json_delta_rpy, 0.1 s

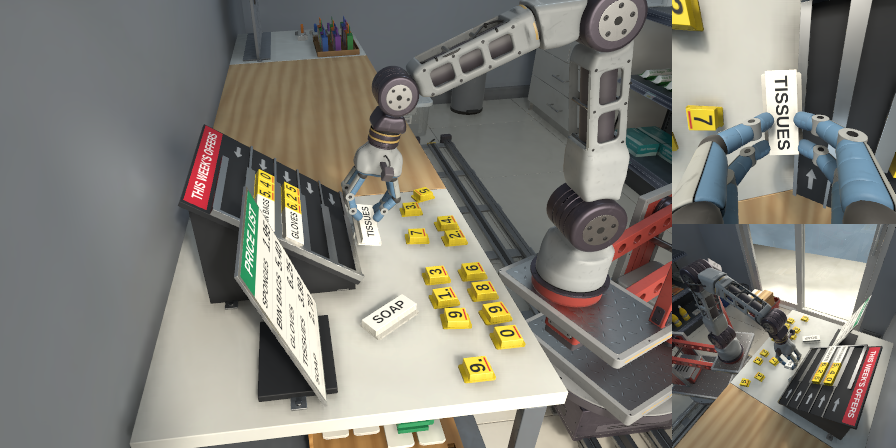R 772 -178 86, 21 -7 -98, 92 -34 22, 21, tips 19 -18 145, 18 19 145, -18 23 146, -18 -24 146. Base. Camera 1222 576 629, -38 -75 -55, -88 47 -4

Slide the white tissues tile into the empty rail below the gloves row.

{"arm": {"position": {"x": 2.5, "y": -22.2, "z": 4.7}, "rotation": {"roll": -1.5, "pitch": -3.1, "yaw": -0.2}, "grip": 0.05}}
